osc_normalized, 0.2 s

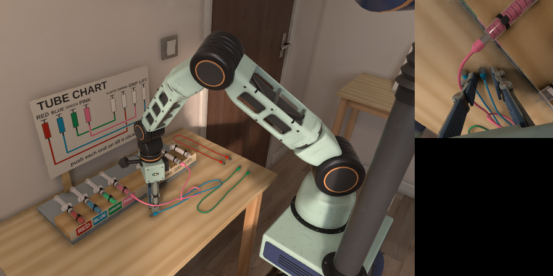R 503 147 22, -1 1 -100, 89 -46 -1, 32. Base. Camera -118 660 781, 53 -66 -53, -76 -64 4

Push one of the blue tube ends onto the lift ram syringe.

[0.000, 0.000, 0.000, 0.000, 0.000, 0.000, 1.00, 0.000, 0.000, 0.000]
